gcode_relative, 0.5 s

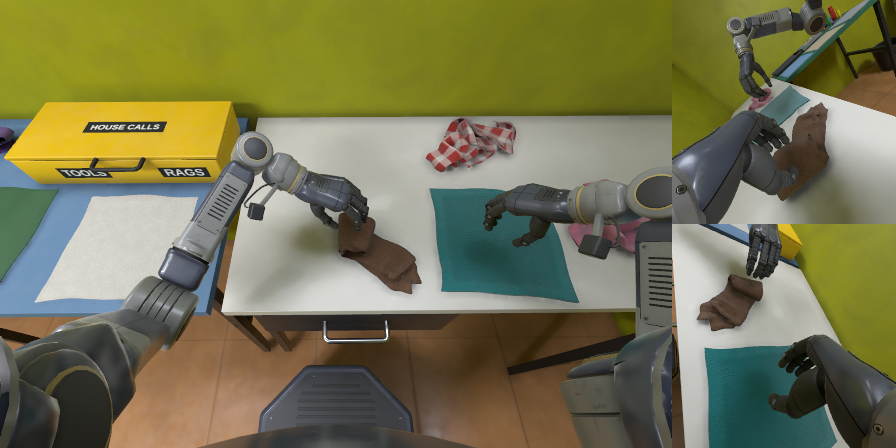R 403 -331 889, 0 0 -100, 70 71 0, 40, tips 15 19 125, 21 75 125, 4 74 125, -13 75 122, -28 77 109. L 447 -20 848, -7 -35 -93, 21 91 -36, 36, tips 16 -23 123, 21 -73 125, 4 -75 125, -13 -76 121, -27 -78 109. Base. Head 0 58. Camera 102 -1 1405, 53 0 -85, 0 -100 0

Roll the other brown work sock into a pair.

T2 G91 G1 X-0.6 Y1.1 Z-24.6 A-0.9 B0.4 C7.2 S41.5
